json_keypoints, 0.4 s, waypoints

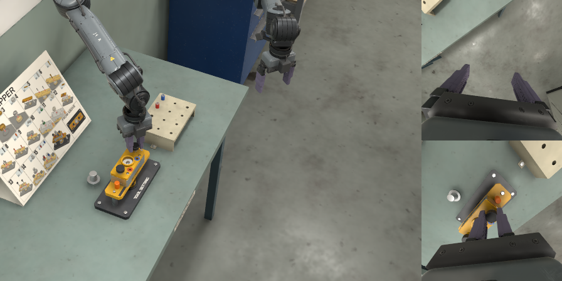R 436 -424 146, 0 0 -100, -4 100 0, 24. L 489 29 293, 0 0 -100, 0 100 0, 94. Base. Camera 1588 -898 1461, -58 38 -72, 47 88 8
{"right": {"points": [436.6, -423.4, 266.2, 437.1, -445.8, 146.3, 435.1, -401.5, 146.2]}, "left": {"points": [489.5, 28.7, 412.6, 489.5, 85.7, 292.6, 489.5, -28.3, 292.6]}, "base": [0.0, 0.0, 0.000]}

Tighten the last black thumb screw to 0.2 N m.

{"right": {"points": [437.5, -423.3, 266.2, 438.3, -453.2, 146.3, 435.9, -393.8, 146.2]}, "left": {"points": [489.9, 28.6, 413.1, 489.9, 85.6, 293.1, 489.9, -28.4, 293.1]}, "base": [0.1, -0.2, 0.000]}
